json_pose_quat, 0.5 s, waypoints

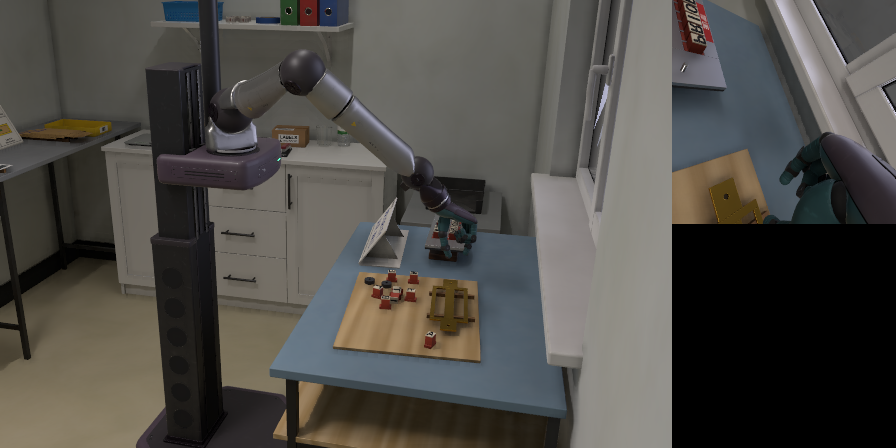R 666 -61 115, 11 -14 -98, 78 62 -1, 20, tips 15 22 124, 15 71 125, 7 43 74, -10 40 66, -22 39 60. Base. Camera 750 -1660 750, -22 91 -34, 97 24 1
{"arm": {"position": [0.666, -0.061, 0.115], "rotation": [0.079, 0.433, 0.897, -0.042], "gripper": 0.020, "thumb": [0.015, 0.022, 0.124], "index": [0.015, 0.071, 0.125], "middle": [0.007, 0.043, 0.074], "ring": [-0.010, 0.040, 0.066], "little": [-0.022, 0.039, 0.060]}, "base": [0.000, 0.000, 0.000]}

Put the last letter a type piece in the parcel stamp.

{"arm": {"position": [0.650, -0.288, 0.108], "rotation": [0.151, 0.214, 0.965, -0.034], "middle": [0.007, 0.043, 0.073], "little": [-0.021, 0.039, 0.059]}}
